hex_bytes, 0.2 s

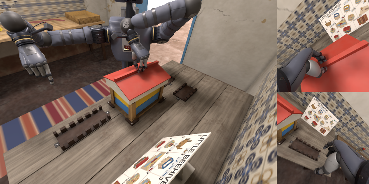R -380 338 453, 0 100 1, 65 1 -76, 54, tips 15 0 125, 15 94 125, 6 43 74, -10 40 66, -22 39 60. L 17 376 600, 0 100 -3, -71 2 70, 10, tips 15 -34 124, 26 -58 126, 8 -59 125, -10 -43 56, -22 -42 51. Base. Camera 635, 3 67 74, 100 -4 0

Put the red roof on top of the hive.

8008008008008008007178008008008008008008008008008008008008008008008047FE830800800800FFF800800800800800800800800800800800800800800800800800800
